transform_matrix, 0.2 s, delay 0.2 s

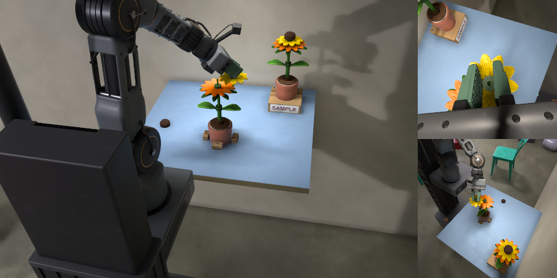R 446 -172 1088, 36 -61 -71, -87 -50 0, 18. Base. Camera -589 -400 1668, 75 24 -62, 25 -97 -6
matrix: 0.353 -0.865 0.355 0.446 -0.612 -0.501 -0.612 -0.172 0.708 -0.001 -0.707 1.088; gripper: 0.018
base: 0.000 0.000 0.000

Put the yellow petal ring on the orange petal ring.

matrix: 0.363 -0.857 0.366 0.469 -0.607 -0.515 -0.606 -0.117 0.708 -0.002 -0.707 1.086
